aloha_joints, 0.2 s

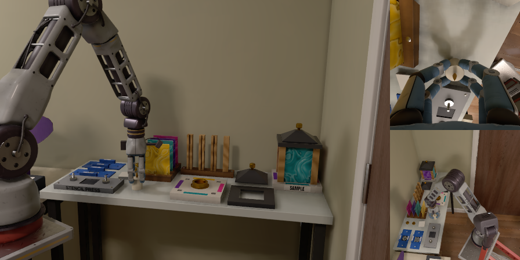R joints -1 29 121 0 30 141, 745 12 41, 1 0 -100, -76 -65 -1, 14, tips 19 -16 145, 18 15 145, -18 16 146, -18 -17 145. Torso joints 415. Base. Camera -138 -849 470, 80 56 -20, 57 -82 1
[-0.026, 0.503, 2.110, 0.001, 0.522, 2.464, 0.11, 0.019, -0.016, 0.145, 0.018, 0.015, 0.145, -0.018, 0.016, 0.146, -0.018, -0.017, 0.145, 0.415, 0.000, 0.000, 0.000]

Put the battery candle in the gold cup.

[-0.024, 0.500, 2.107, 0.001, 0.528, 2.463, 0.00, 0.018, -0.006, 0.141, 0.018, 0.001, 0.139, -0.018, -0.001, 0.139, -0.018, 0.000, 0.139, 0.415, 0.000, 0.000, 0.000]
